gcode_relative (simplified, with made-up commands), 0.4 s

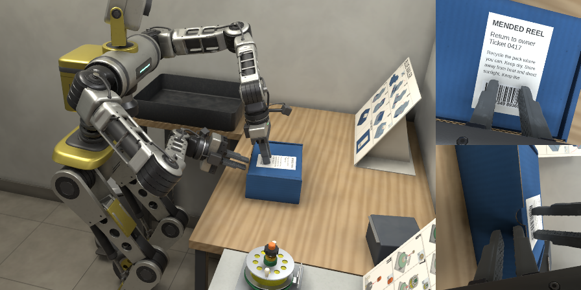R 427 -26 66, 91 24 -33, 31 13 94, 14. L 495 -20 95, 28 2 -96, 6 -100 0, 26. Base. Camera 625 -1218 775, -20 86 -47, 97 24 3

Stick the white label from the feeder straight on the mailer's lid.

T1 G91 G1 X-7.6 Y-1.1 Z13.5 A-0.4 B2.4 C0.0 S25.8
T2 G91 G1 X-8.0 Y7.0 Z19.0 A-0.1 B0.7 C0.1 S30.0
